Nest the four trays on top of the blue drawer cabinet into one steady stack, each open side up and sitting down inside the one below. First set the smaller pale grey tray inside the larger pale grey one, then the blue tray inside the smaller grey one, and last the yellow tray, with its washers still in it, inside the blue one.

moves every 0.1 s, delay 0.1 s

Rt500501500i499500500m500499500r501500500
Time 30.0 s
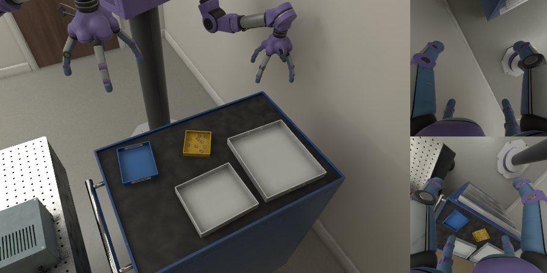C550 R428641439500600500595500530195t500390679i609500679m500609679r391500679 L587717536500600500431500427195t500610679i610500679m500390679r390500679

R503501492500497498500t500505500i495500500m500495500r505500500
R507502481500493495500
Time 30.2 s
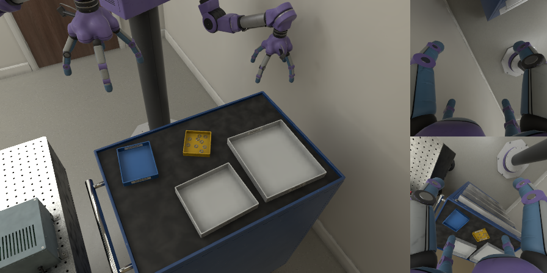C550 R428641437501600500595499531195t500393679i607500679m500607679r393500679 L587717536500600500431500427195t500610679i610500679m500390679r390500679

R510504472500491492500t500504500i496500500m500496500r504500500
R512504468500490490500t500502501i496500501m500496501r504500501
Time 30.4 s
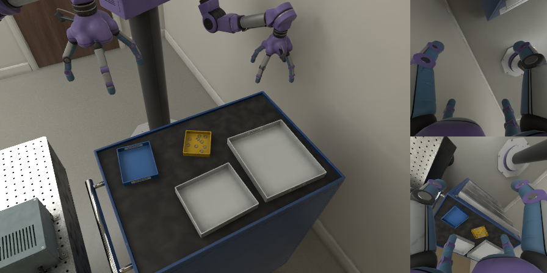C550 R431642430509600501591492540188t500396679i604500679m500604679r396500679 L587717536500600500432500427195t500610679i610500679m500390679r390500679

R513505467499489489500t500511503i482500504m500482504r518500504
R512504468499490488500t500503501i493500502m500493502r507500502
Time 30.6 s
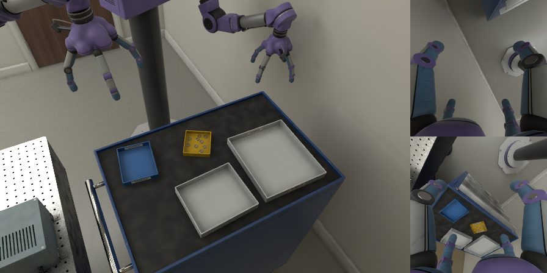C550 R434643423517599502587484547173t500402681i594500682m500594682r406500682 L587717536500600500432500427195t500610679i610500679m500390679r390500679

R510503474500492489500t500510501i484500502m500484502r516500502
R509502478500493490500t500495498i510500497m500510497r490500497
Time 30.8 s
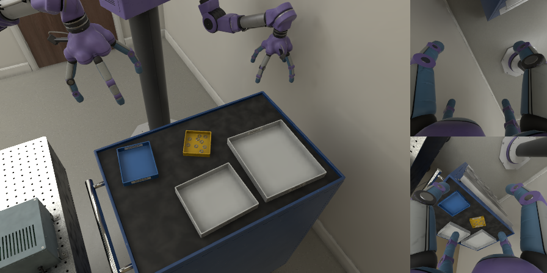C550 R436644418524597503582478552164t500405681i589500682m500589682r411500682 L587717536500600500432500427195t500610679i610500679m500390679r390500679

R509502478499493490500
R508503478499494490500t500493498
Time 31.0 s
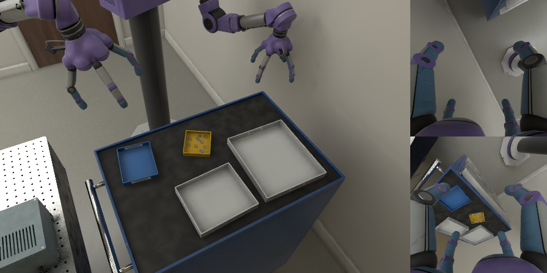C550 R438644413531595504577472557182t500399680i600500680m500600680r400500680 L587717536500600500432500427195t500610679i610500679m500390679r390500679

R509503477500494488500
R510503475500493486500
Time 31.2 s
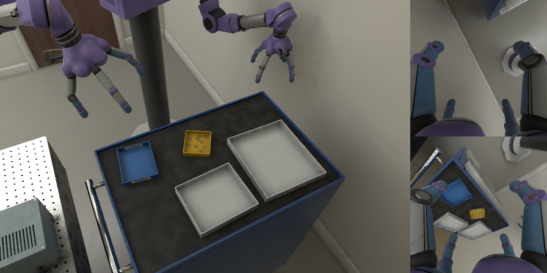C550 R439645409537593506573467559185t500398679i602500679m500602679r398500679 L587717536500600500432500427195t500610679i610500679m500390679r390500679

R510503474500492485500
R511502473499493484500
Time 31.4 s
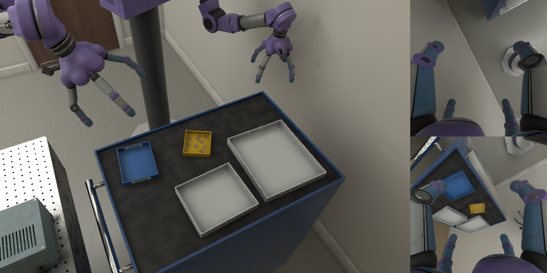C550 R442645404547588509565459564186t500397679i602500679m500602679r398500679 L587717536500600500432500427195t500610679i610500679m500390679r390500679

R512501471498494482500
R513500470497495481500
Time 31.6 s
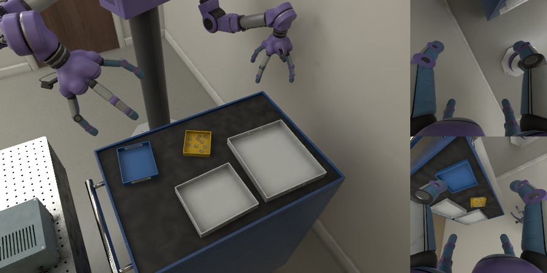C550 R445645396560579511553450568186t500397679i603500679m500603679r397500679 L587717536500600500432500427195t500610679i610500679m500390679r390500679

R513500470496496481500
R515501470493497482500
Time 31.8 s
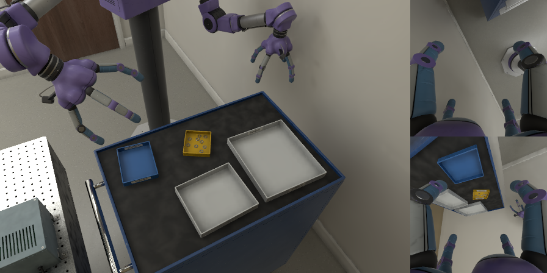C550 R448645390570570510544446572186t500397679i603500679m500603679r397500679 L587717536500600500432500427195t500610679i610500679m500390679r390500679

R515501470492498482500
R515502472490500482500
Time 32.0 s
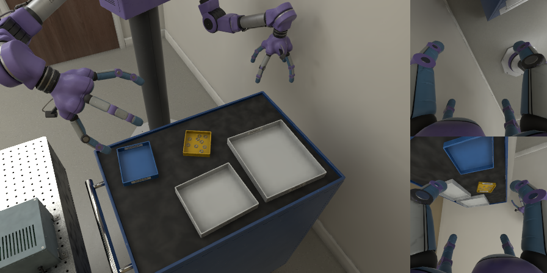C550 R451645385577563508537445575186t500397679i603500679m500603679r397500679 L587717536500600500432500427195t500610679i610500679m500390679r390500679

R516504473489502483500
R514506475487503484500
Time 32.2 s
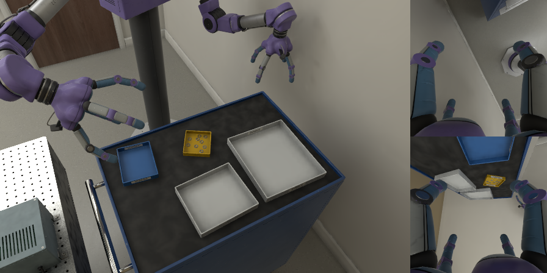C550 R454646379584554503531447579186t500397679i603500679m500603679r397500679 L587717536500600500431500427195t500610679i610500679m500390679r390500679

R512508476486505484500
R507511478484508484500
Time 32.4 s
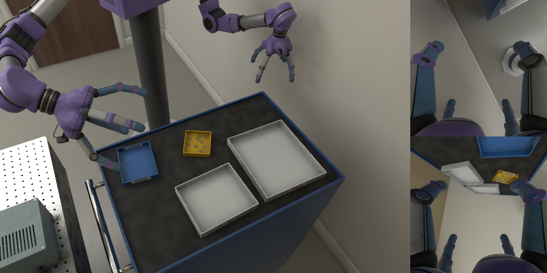C550 R457647374590543496527453584186t500397679i603500679m500603679r397500679 L587717536500600500432500427195t500610679i610500679m500390679r390500679

R503513481482510484500
R500513483481512487500
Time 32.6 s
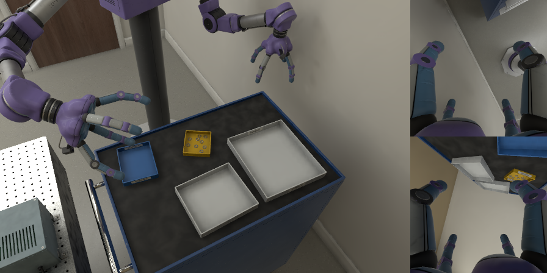C550 R458650368594528482528463589186t500397679i603500679m500603679r397500679 L587717536500600500432500427195t500610679i610500679m500390679r390500679

R498511486481515490500
R498508489481516493500
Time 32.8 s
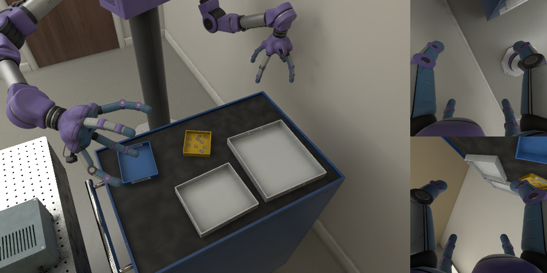C550 R457650366594520472533472590186t500397679i603500679m500603679r397500679 L587717536500600500432500427195t500610679i610500679m500390679r390500679

R501507490483515496500
R501507489485516498500
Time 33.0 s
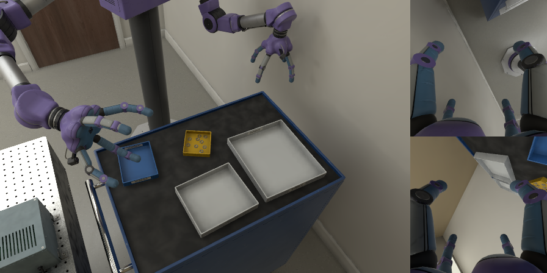C550 R458650364592514464538479590186t500397679i603500679m500603679r397500679 L587717536500600500432500427195t500610679i610500679m500390679r390500679

R501507489487515500500
R502505490488515500500
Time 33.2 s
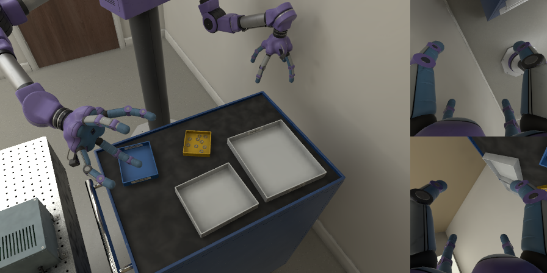C550 R458651362589510455546486588186t500397679i603500679m500603679r397500679 L587717536500600500432500427195t500610679i610500679m500390679r390500679

R505502490489514501500
R509495488488515503500
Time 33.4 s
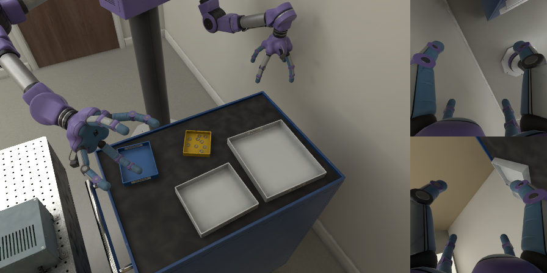C550 R458651360585508447553492584186t500397679i603500679m500603679r397500679 L587717536500600500432500427195t500610679i610500679m500390679r390500679

R513489485487516503500
R512489486490513503500
